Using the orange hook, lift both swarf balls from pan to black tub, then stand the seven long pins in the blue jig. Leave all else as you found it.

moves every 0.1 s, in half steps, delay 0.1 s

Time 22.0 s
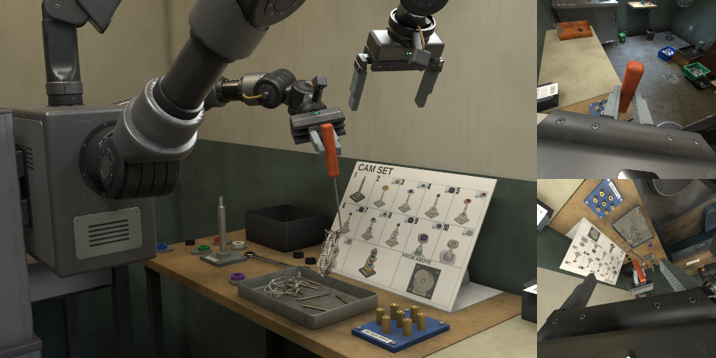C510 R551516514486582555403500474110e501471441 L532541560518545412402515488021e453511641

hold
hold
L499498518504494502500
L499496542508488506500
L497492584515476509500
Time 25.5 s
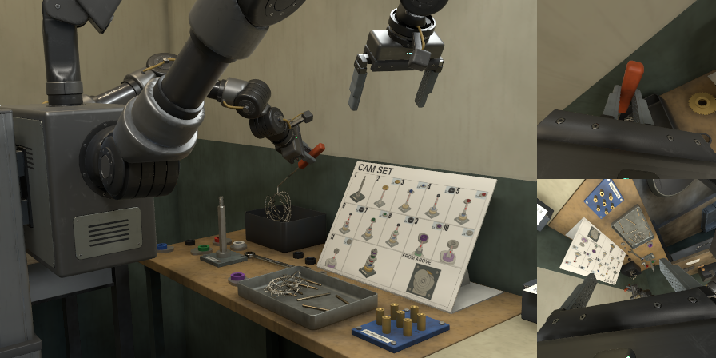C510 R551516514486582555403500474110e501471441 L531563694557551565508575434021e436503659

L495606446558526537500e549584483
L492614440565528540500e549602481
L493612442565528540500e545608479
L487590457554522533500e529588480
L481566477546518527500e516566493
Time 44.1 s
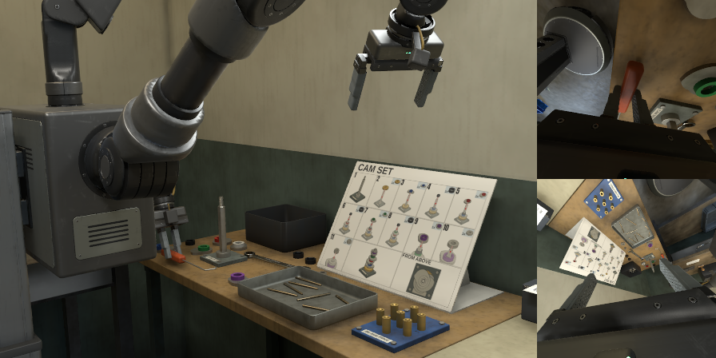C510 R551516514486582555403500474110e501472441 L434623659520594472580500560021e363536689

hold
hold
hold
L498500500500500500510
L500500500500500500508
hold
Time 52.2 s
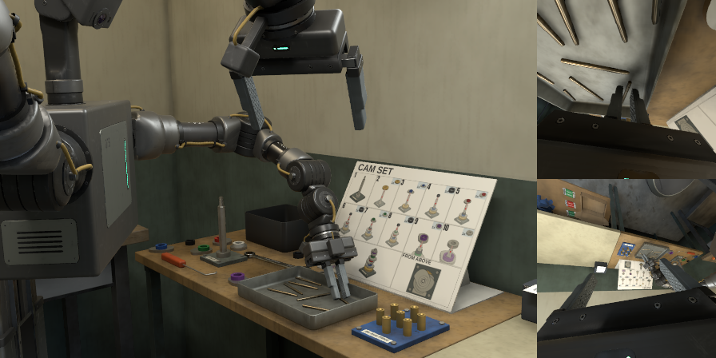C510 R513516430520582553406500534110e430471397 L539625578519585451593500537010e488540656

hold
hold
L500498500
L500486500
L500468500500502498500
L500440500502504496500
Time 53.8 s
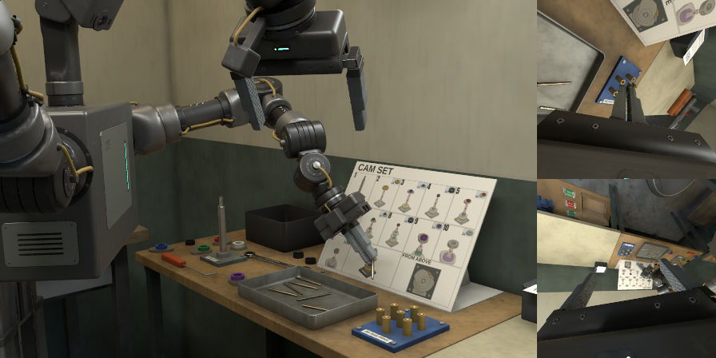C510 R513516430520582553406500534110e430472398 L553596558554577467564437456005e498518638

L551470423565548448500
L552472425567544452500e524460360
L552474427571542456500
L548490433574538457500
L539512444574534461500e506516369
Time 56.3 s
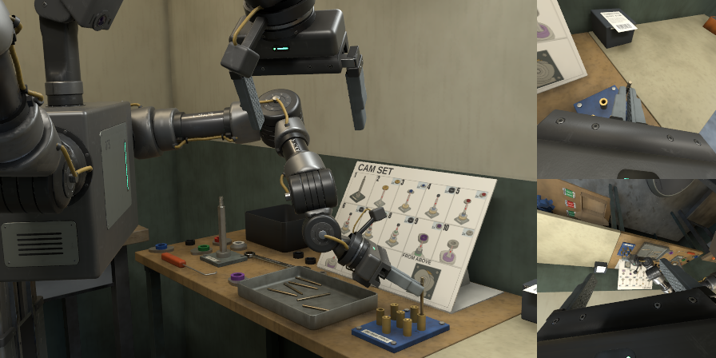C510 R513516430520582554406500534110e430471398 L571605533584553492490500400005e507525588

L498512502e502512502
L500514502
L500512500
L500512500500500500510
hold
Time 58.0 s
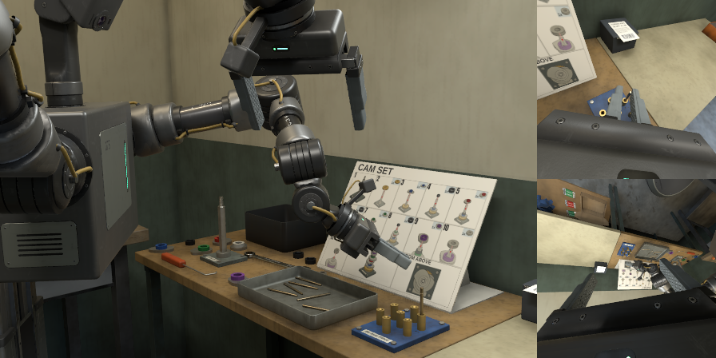C510 R513516430520582554406500534110e430472398 L565590539582557495495498400015e506515594

L460516633495476522500
L442524628495476522500e485486587
L419526611495476522500e482466559
L400524596497476522500e480454531
L382524577499476522500e480442501
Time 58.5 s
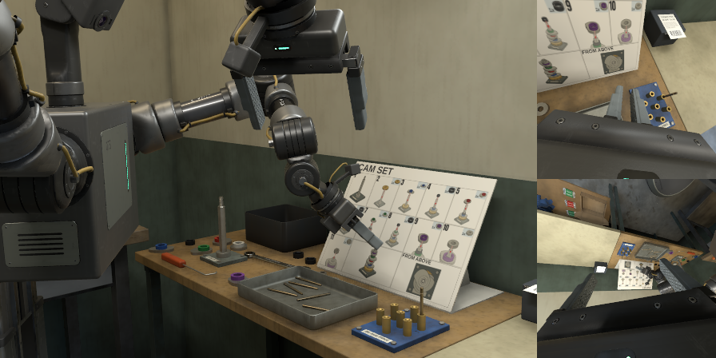C510 R513516431520582553406500534110e430472398 L554592568570571507515495401015e503509614

L373528558499476522500e484442473
L374542542499474522500e495460446
L384558531499472520500e508494439
L421578519501478516500e521538449
L461586510501484512500
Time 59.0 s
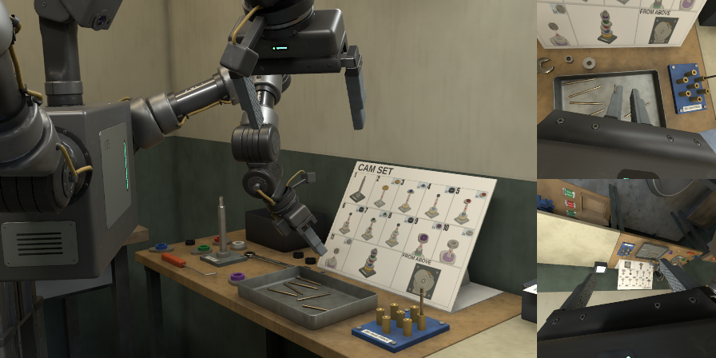C510 R513516430520582554406500534110e430471398 L526600582555582518535497406015e501499608

L488572505500490508500
L498548504
L498524500500500502500
hold
hold
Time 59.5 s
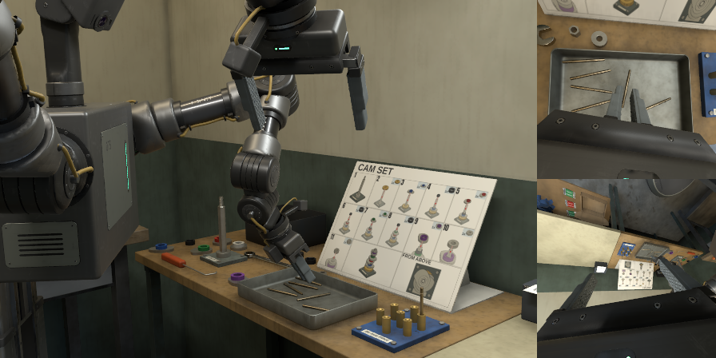C510 R513516430520582553406500534110e430472398 L521615583548585522542500409015e505511604

hold
hold
L502512502
L502524502
L502536500
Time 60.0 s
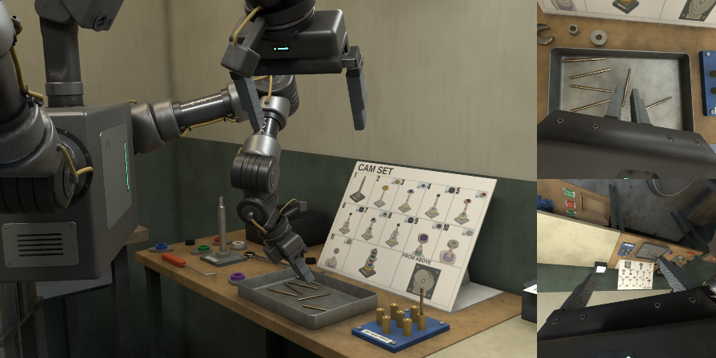C510 R513516430520582554406500534110e430472398 L521616583548585522542500409015e505512604

L502542498
L502538498
L500528500500500500485
L500514502
hold
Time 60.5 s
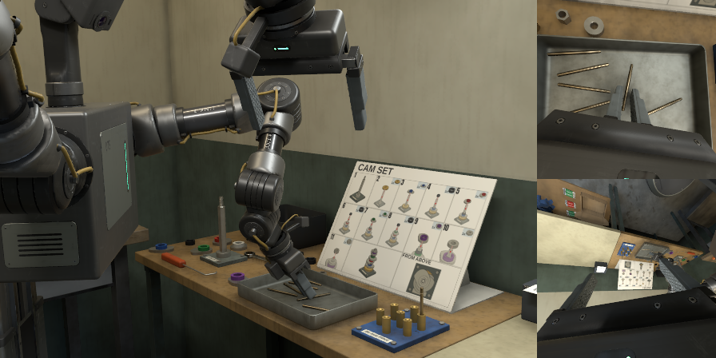C510 R513516430520582554406500534110e430472398 L521624583548585522542500409015e507520603

hold
hold
hold
L500498500
L500486500
L500466500
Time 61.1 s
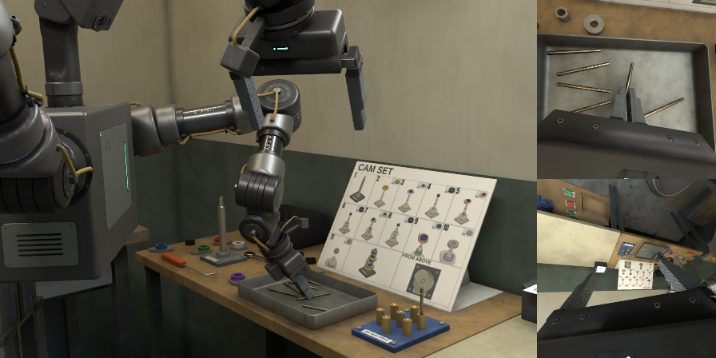C510 R513516430520582554406500534110e430472398 L521624583548585522542500409005e507520603

L500438500496496496500e488438505
L502418498488488493500
L511408489469470486500
L525416478449454479500
L550434463434444474500
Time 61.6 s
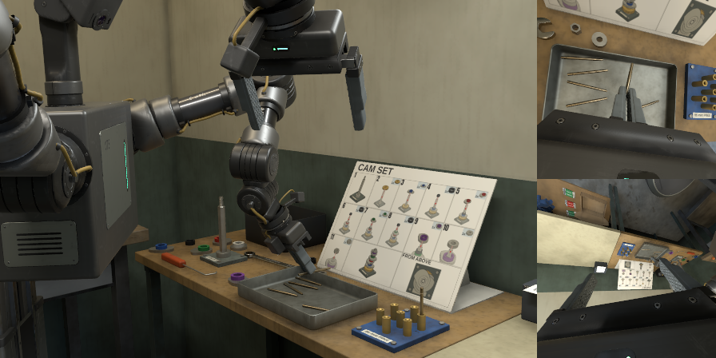C510 R513516430520582554406500534110e430471398 L523607582551584517553485417005e504507607

L569452450428440474500
L580466439427442480500e491510553
L582470435423444485500e495522546
L582472435421446487500
L580472437419446491500
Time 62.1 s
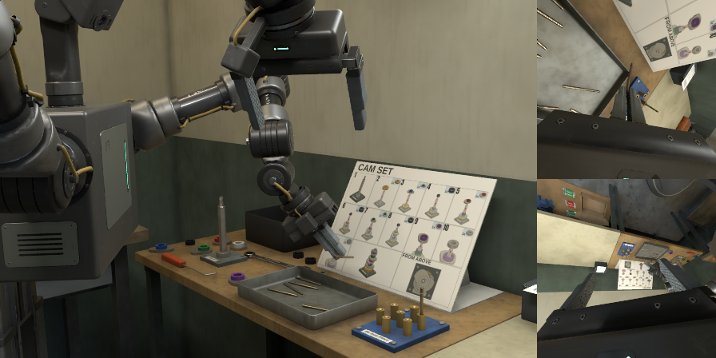C510 R513516430520582554406500534110e430472398 L540597568562579494576439476005e501504620

L580472439420448495500
L582472437418450499500e502556534
L582472437416454503500e502560530
L580474437414456507500e503566524
L573492442415458511500e503582520
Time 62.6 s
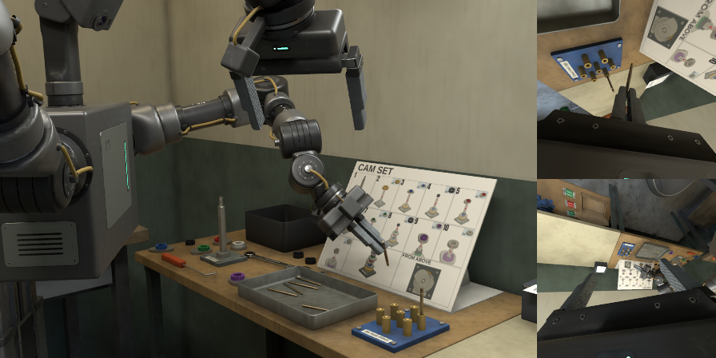C510 R513516430520582554406500534110e430472398 L559590552569567472570449551005e501517629

L561516450417462515500e501600518
L538542470429470514500e495604522
L517556487447478511500
L504556496468488506500
L498544498
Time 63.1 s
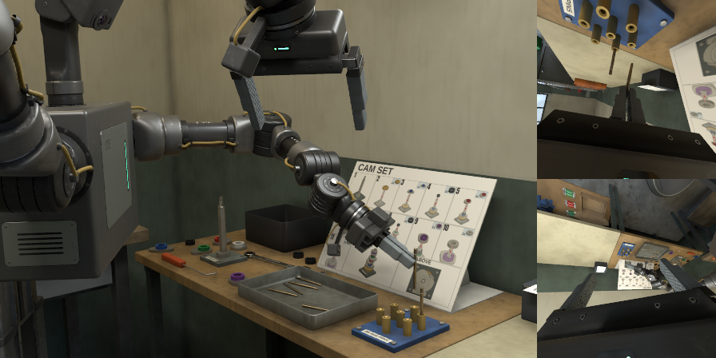C510 R513516430520582554406500534110e430471398 L570598544571554455554499584005e501541634

L498524498
hold
hold
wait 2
L498502498
L498506496
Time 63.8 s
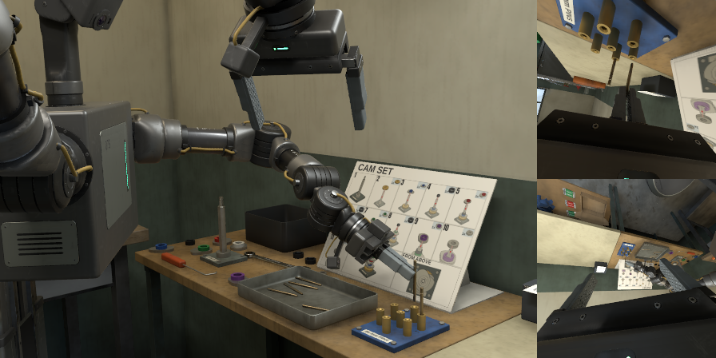C510 R513516430520582554406500534110e430471398 L570601544572553455554500584005e501544634

L498510496
L500512498
L500512500
L500512502
L500512502
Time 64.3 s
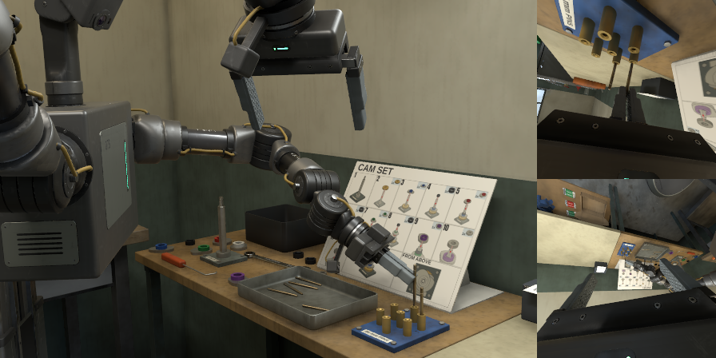C510 R513516430520582554406500534110e430471398 L570603543571553455554500584005e501546633

L500512500
L498514500
L498514500
L500512500
L500512500
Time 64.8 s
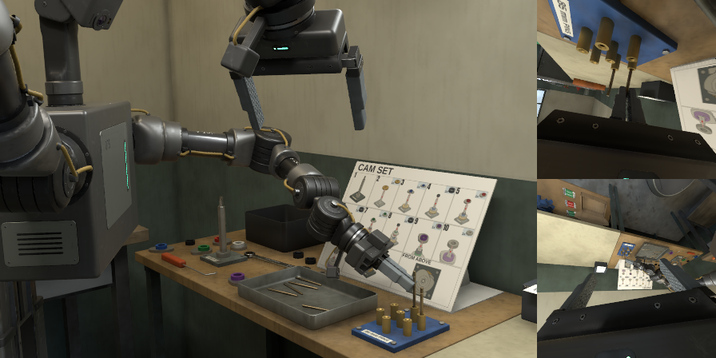C510 R513516430520582554406500534110e430471398 L570606543571553455554500584005e500548633

L500512500e502502496
L500512500
L500510500500500500510
hold
hold
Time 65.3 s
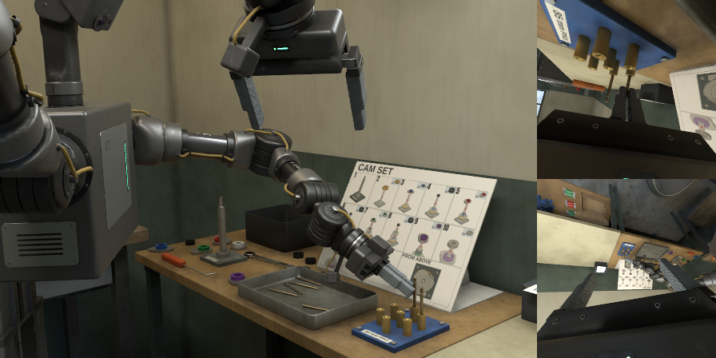C510 R513516430520582554406500534110e430472398 L570609543571553455554500584005e501549632

hold
hold
hold
L494486506
L487468511
L481436515
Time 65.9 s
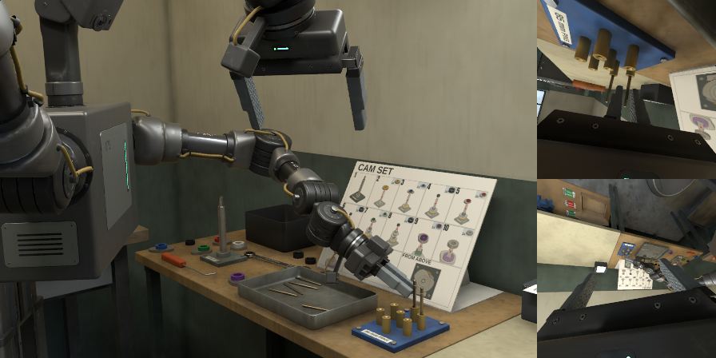C510 R513516430520582554406500534110e430472398 L569608544571553455554500584015e500549633

L475412518502502502500e494436528
L464402534504502508500e488410537
L449414551509504513500
L431452578511504517500
L414492599513504517500
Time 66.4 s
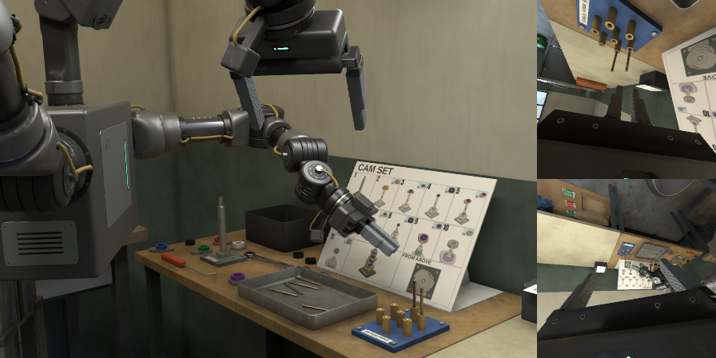C510 R513516430520582554406500534110e430471398 L560589552568559455555500583015e498534642

L406518610513504517500e439476586
L407522612513504517500e429476586
L404522610511506519500e423482585
L404522608511506517500e415486583
L402524608513506517500e409494580
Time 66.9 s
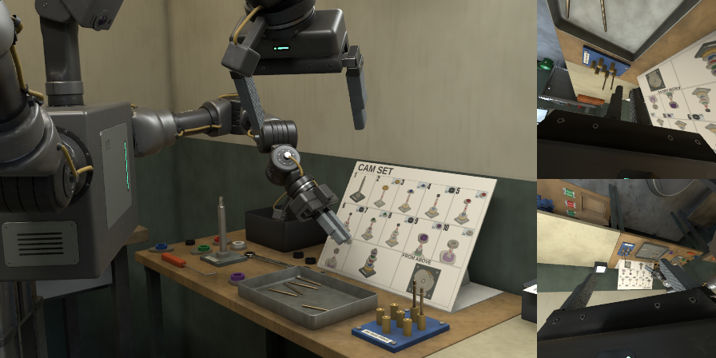C510 R513516430520582554406500534110e430472398 L538592578557572460558499581015e483526662

L404526610513504517500e404498574
L408540606511504519500
L419558593511506519500
L444580562509506515500
L474588528507504512500
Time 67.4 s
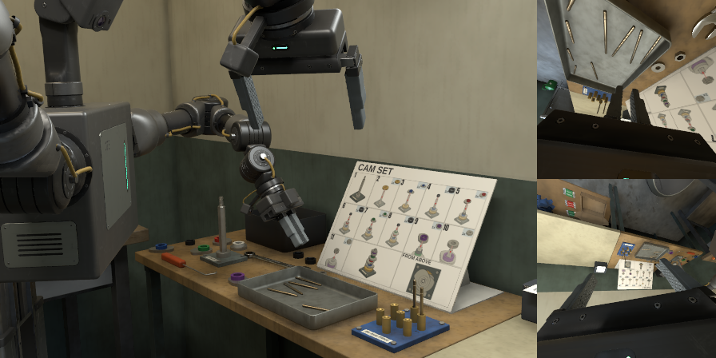C510 R513516430520582554406500534110e430472398 L517602603545582465562500578015e460528680

L492576506
L500550502
L500524500
hold
L498500500
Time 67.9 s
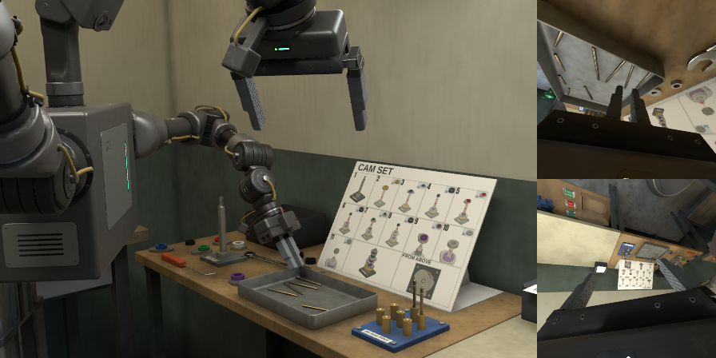C510 R513516430520582554406500534110e430472398 L515615605541585466563500578015e459536681

hold
hold
hold
hold
L500510502
L502524502502502500500
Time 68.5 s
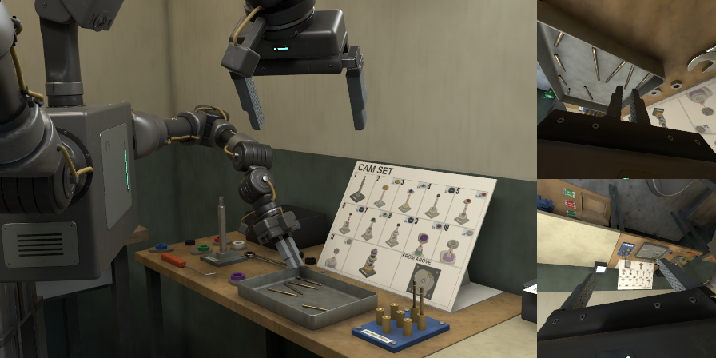C510 R513516430520582554406500534110e430472398 L515615605541585466563500578015e459536681

L502538502e508514498
L502542500500504500500e508514494
L500538500e504516496
L500526500500502500485e502514500
L498514502
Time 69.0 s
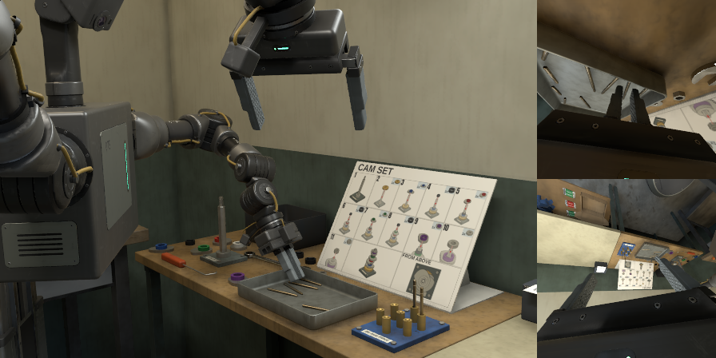C510 R513516430520582554406500534110e430472398 L516623605541585466565500576015e461539680

hold
hold
hold
hold
L500498500
L500484500
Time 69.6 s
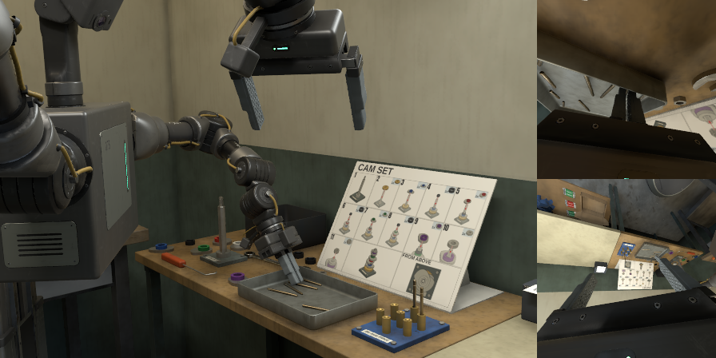C510 R513516430520582554406500534110e430472398 L516625605540585466565500576005e461540680

L500466500
L500438500502502498500
L504416496508510492500
L513404481521530479500
L528406460536552466500
